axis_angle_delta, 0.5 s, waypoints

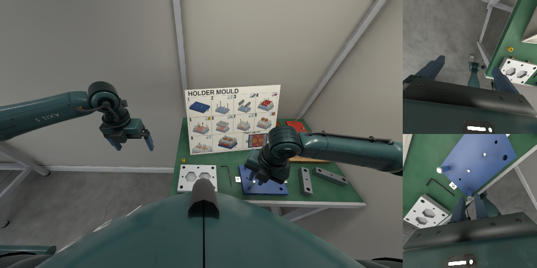R 307 -187 105, 1 0 -100, -51 -86 0, 22. L 400 248 161, 0 0 -100, 0 -100 0, 110. Base. Camera 108 1 556, 67 1 -74, 1 -100 0

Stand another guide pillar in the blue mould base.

right position: 5.3 -8.4 2.5; rotation: -0.47 0.82 -0.33 0.1
left position: 0.0 0.0 0.0
